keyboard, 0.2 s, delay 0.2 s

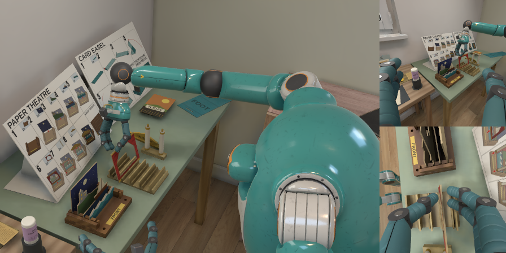R -167 897 1146, -5 90 -42, -88 16 45, 13, tips 0 -16 146, 12 15 147, -12 15 147. L -85 737 641, -43 8 90, 90 4 42, 126, tips 0 75 145, 12 -74 147, -12 -74 147. Base. Camera 1790, 5 57 82, 100 -9 0

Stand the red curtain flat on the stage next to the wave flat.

R> d1 f4 x6 thumb 0 -2 2 index 0 1 1 middle 0 1 1
